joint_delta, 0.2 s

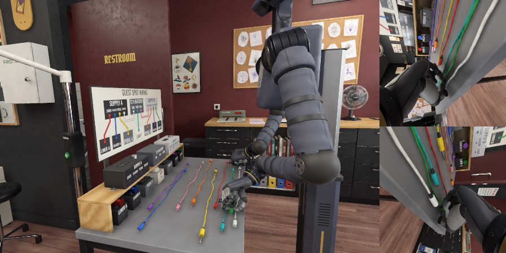R joints -22 41 -56 109 -51 -87 68, 218 -310 4, 4 -66 -75, 100 -3 7, 1, tips 15 34 106, 19 57 108, 6 44 66, -10 42 59, -22 41 53. L joints -11 28 -68 104 -53 -96 62, 229 198 3, 7 65 -76, -100 3 -7, 1, tips 16 -35 105, 19 -58 108, 6 -44 67, -10 -41 59, -21 -40 54. Torso joints 853. Base. Camera 194 898 435, 25 -96 -16, -97 -25 -3

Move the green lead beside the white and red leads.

R500500500499500500500506t500495500i499504500m500500500r500500500l500500500 L500500500499500500500507t502505501i499494500m500501507r500500503l500500503 B500500500
